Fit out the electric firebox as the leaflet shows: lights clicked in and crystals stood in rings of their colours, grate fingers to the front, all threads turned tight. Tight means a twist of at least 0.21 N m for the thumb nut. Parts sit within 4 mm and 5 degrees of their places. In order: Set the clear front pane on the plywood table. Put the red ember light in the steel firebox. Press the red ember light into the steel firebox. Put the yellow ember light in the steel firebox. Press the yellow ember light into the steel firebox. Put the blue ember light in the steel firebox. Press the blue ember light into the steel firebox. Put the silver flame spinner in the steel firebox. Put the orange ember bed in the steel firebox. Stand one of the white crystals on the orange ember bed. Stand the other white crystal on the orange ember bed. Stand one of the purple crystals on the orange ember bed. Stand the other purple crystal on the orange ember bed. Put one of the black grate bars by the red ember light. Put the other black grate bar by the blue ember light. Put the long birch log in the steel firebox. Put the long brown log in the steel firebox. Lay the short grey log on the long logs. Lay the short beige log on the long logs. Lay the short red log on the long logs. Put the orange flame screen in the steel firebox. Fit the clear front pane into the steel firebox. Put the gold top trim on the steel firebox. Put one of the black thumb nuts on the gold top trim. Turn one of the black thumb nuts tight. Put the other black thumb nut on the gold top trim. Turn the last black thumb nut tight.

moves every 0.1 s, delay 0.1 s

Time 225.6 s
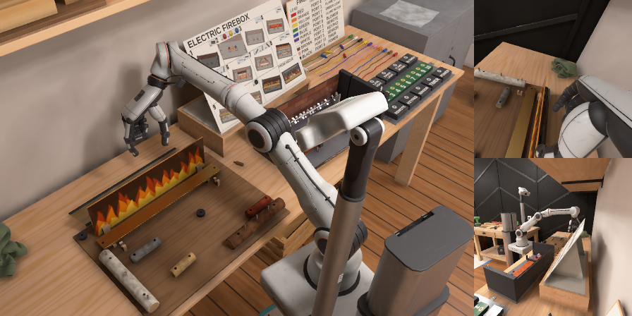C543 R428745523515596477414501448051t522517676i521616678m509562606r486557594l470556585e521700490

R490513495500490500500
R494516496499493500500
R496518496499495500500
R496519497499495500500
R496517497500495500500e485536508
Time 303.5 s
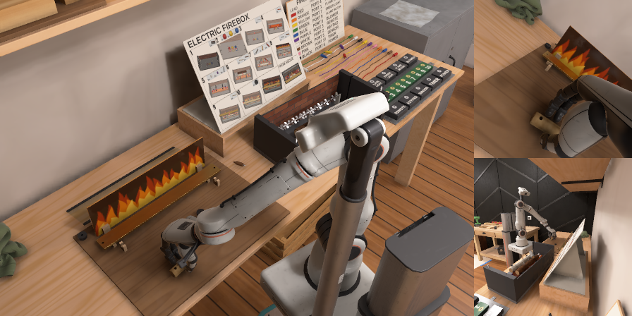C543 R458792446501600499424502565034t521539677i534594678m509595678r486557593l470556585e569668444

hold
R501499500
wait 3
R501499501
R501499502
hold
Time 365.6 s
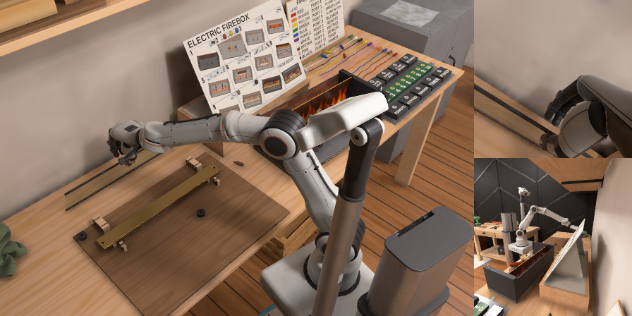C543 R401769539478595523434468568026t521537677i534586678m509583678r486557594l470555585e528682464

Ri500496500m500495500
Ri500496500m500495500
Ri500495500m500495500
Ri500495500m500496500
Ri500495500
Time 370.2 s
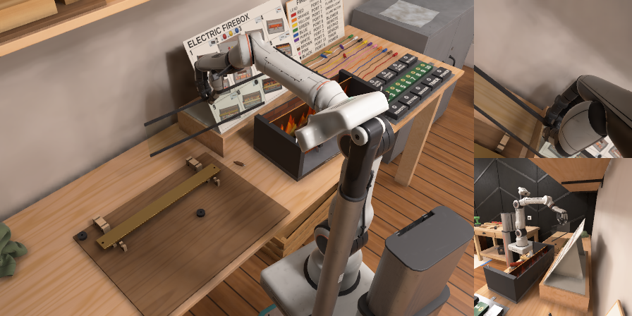C543 R476717553489599511434485573000t522551675i532571677m507568676r486561579l469560572e572668444

R501498500
Rt500528489i496485493 B500499500
B498492500
B495480500
R504498500 B491466500
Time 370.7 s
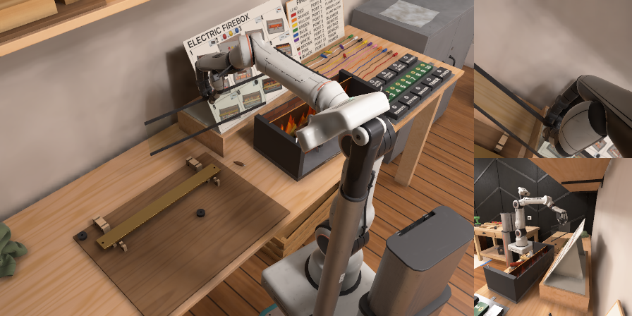C543 R478717554490599512434484573000t522551675i531571677m507568676r486561579l469560572e573668444

B488455500
B486447500
B485443500
B486445499
B487448499
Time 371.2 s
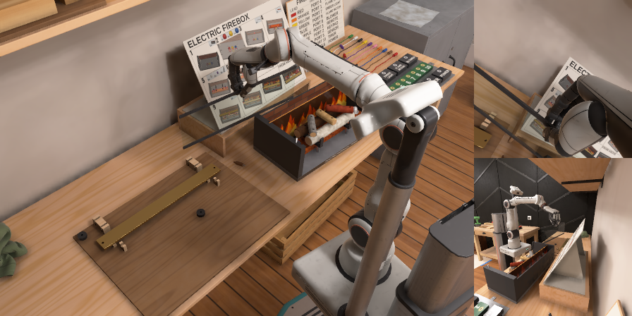C543 R504717563489599512434484573000t522551675i531571677m507568676r486561579l469560572e597668452

B489457500
B491468500
B495480500
hold
hold
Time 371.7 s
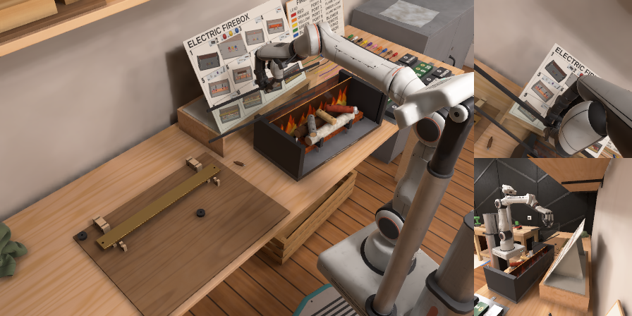C543 R523716569489599512434484574000t522551675i531571677m507568676r486561579l469560572e618668459

hold
hold
hold
R515497502499500499500t500527490
R530496505
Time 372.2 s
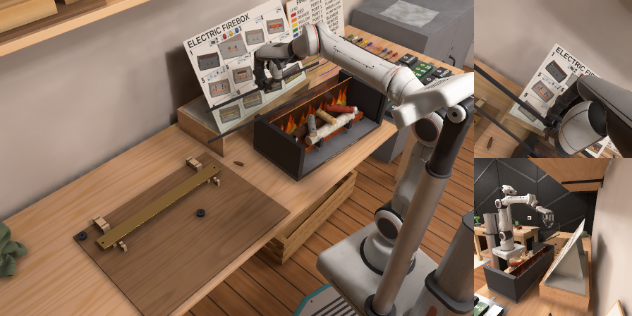C543 R523717569490599512434484574000t522551675i531571677m507568676r486561579l469560572e618668459

R543494507498501499500
R548493508498501498500
R549493509498501497500
R550493509497501497500
R551494509497501497500
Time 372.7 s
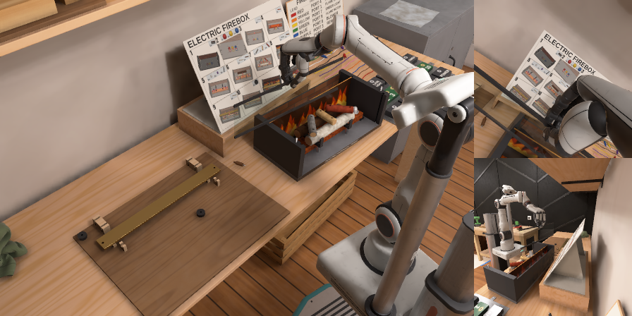C543 R547714573492599509435488575000t521550675i531571677m507568676r486561579l469560572e620668454

R550494509497501497500
R550494508497501497500
R550494509497501497500
R549496509497501496500
R549499509497501496500t499528489
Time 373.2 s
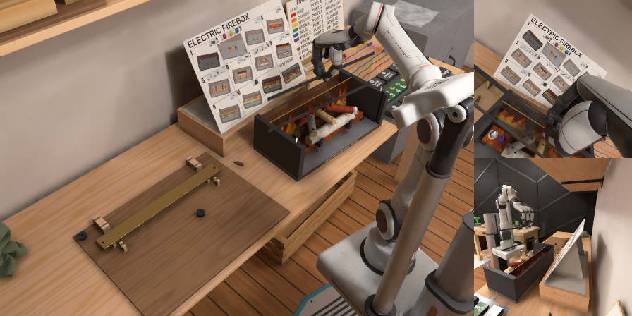C543 R574712578496600504436494576000t521550675i531571677m507568676r486561579l469560572e619668453

R547503508497501497500
R543507508497501497500
R532512506
R520515504499500498500
R511517501499500498500
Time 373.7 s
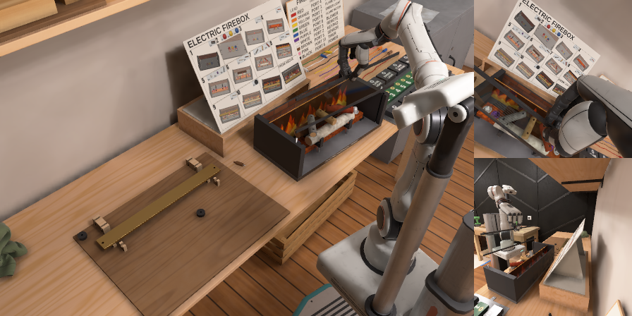C543 R595716582499600501436499577000t521550675i531571677m507568676r486561579l469560572e617668458

R506517500
R502510500
hold
hold
hold
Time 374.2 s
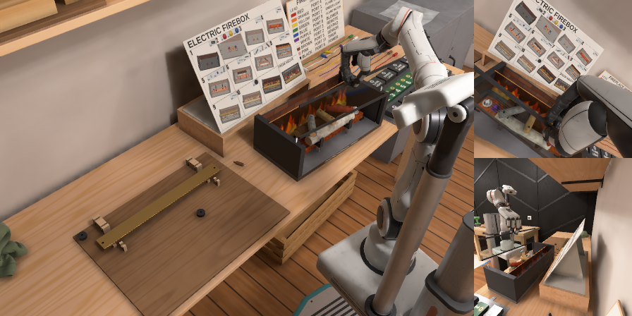C543 R598722583500600500436500577000t521550675i531571677m507568676r486561579l469560572e617668458

hold
R499498499
hold
R499499499
Rt498527489i498484492
